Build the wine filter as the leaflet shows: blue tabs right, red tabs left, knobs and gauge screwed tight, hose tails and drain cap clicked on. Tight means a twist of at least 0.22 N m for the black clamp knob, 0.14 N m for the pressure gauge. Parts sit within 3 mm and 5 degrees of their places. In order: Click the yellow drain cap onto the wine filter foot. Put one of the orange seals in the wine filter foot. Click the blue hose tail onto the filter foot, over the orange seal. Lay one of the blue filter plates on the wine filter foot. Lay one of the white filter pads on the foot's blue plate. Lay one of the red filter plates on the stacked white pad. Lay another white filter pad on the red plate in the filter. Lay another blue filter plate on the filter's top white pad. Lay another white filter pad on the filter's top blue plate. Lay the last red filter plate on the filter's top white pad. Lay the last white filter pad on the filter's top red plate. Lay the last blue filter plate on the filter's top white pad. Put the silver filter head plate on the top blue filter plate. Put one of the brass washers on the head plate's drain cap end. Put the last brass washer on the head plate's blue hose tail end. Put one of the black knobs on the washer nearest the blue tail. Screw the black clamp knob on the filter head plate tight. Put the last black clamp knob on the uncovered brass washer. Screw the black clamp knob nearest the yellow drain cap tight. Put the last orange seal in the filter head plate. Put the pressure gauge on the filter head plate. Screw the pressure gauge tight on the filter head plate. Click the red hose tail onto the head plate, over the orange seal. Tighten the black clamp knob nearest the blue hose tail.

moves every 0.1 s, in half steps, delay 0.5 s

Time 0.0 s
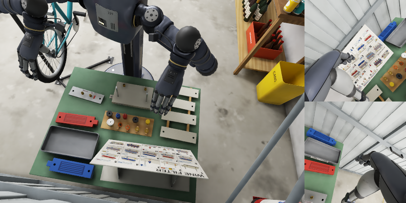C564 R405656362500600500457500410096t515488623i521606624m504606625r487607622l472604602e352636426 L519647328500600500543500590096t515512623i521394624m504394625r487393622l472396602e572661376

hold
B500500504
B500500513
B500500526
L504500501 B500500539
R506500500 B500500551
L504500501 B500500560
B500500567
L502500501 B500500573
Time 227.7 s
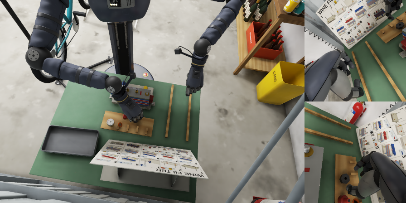C564 R495718336499600500579501438026t515518624i515575625m506543574r490541566l479539560e399657371 L559699367500600500513500599017t517476606i517431607m506457574r491460566l478461559e609633455

hold
R500502500
R500508500
R500516500501498498500
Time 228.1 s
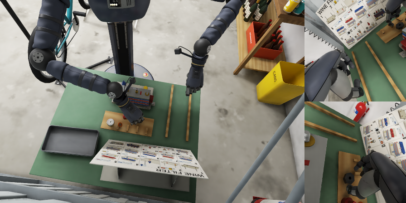C564 R496725336500600499580500440026t515518624i515575625m506543574r490541566l479539560e401659372 L559699367500600500513500599017t517476606i517431607m506457574r491460566l478461559e609633455

R500522500
R500522500
R500518500
R500510500
hold
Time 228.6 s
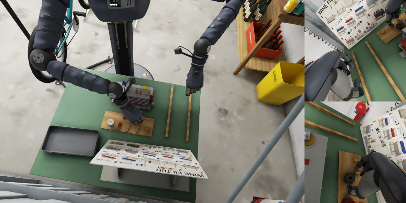C564 R496727336500600499580499440026t515518624i515575625m506543574r490541566l479539560e401660372 L559699367500600500513500599017t517476606i517431607m506457574r491460566l478461559e609633455

hold
Rt500505500i500495500
hold
Ri500495500
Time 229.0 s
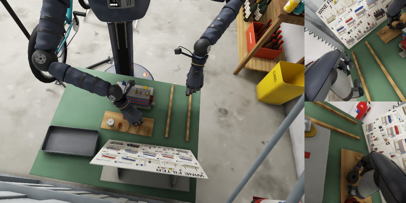C564 R496731336501600500580499441026t515518624i515575625m506543574r490541566l479539560e402661373 L559699367500600500513500599017t517476606i517431607m506457574r491460566l478461559e609633455

Rt500503500i500495500
Rt500503500i500495500
Rt500503500i500495500
Rt501500500i500498500
Rt501504499i501495498m500500499l500500499
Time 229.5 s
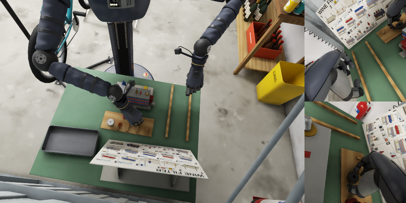C564 R496731336501600500580499441020t515522624i515571625m506543574r490541566l479539560e402662373 L559699367500600500513500599017t517476606i517431607m506457574r491460566l478461559e609633455

Rt501508498i502491497m500500497r500500497l500500497
Ri501492498l501500497
Rt500509499m500500497r500500497
Rm500500497r500500497l501501497
